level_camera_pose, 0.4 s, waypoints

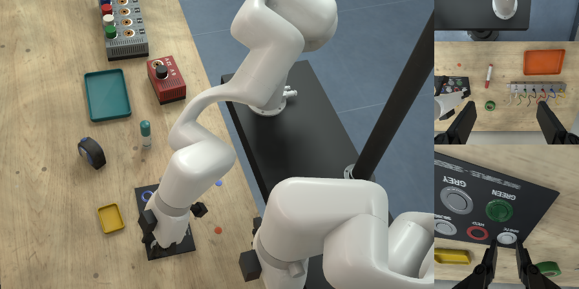R -81 1063 480, -28 95 -16, 51 0 -86, 30. L 130 814 300, 0 100 0, 28 0 -96, 89. Camera 1948, 5 82 58, 100 -6 0
R480766370472595484551500414030 L533703325500600500528500404089

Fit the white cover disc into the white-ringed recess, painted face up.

R481751371
